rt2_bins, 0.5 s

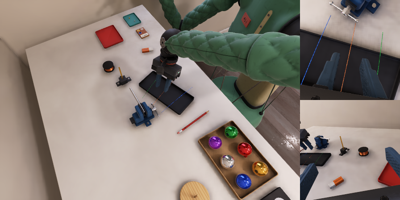R 595 -343 211, 64 76 -13, 77 -64 3, 110. L 646 143 76, 27 19 -94, 57 -82 0, 34. Camera 788 588 742, -9 -51 -86, -95 29 -7

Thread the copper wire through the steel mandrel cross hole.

0 128 127 128 128 128 128 0 128 127 128 128 128 128 177
